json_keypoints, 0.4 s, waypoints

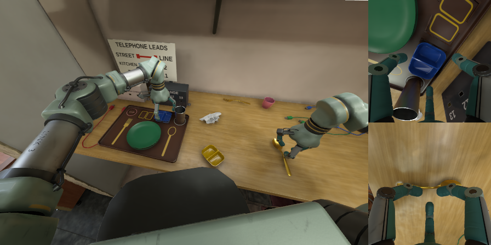R 294 -488 851, 0 0 -100, 71 -70 0, 32, tips 0 -24 133, 21 12 133, -21 12 133. L 614 30 856, 0 0 -100, 81 58 0, 102, tips 0 59 147, 51 -29 147, -51 -29 147. Base. Head -9 49. Camera 103 -14 1327, 65 -10 -75, -15 -99 0
{"right": {"points": [294.1, -487.9, 970.6, 275.4, -469.8, 850.7, 312.1, -506.2, 850.6], "thumb": [0.0, -24.0, 132.8], "index": [20.6, 11.9, 133.0], "middle": [-20.5, 11.9, 132.7]}, "left": {"points": [614.4, 29.6, 975.5, 663.8, 65.1, 855.6, 565.0, -5.6, 855.5], "thumb": [0.0, 59.0, 146.7], "index": [51.1, -29.0, 146.7], "middle": [-50.8, -29.2, 146.7]}, "base": [0.0, 0.0, 0.000], "head": [-0.149, 0.849]}

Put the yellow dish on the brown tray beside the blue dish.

{"right": {"points": [293.8, -488.1, 970.6, 275.1, -469.8, 850.7, 312.0, -506.4, 850.6], "thumb": [0.0, -24.2, 132.9], "index": [20.8, 12.1, 133.1], "middle": [-20.7, 12.1, 132.8]}, "left": {"points": [571.8, -4.0, 1044.4, 626.0, 26.2, 924.5, 517.6, -33.7, 924.2], "thumb": [0.0, 59.1, 146.7], "index": [51.7, -29.7, 146.6], "middle": [-52.0, -29.8, 146.6]}, "base": [-0.1, 0.0, 0.000], "head": [-0.151, 0.848]}
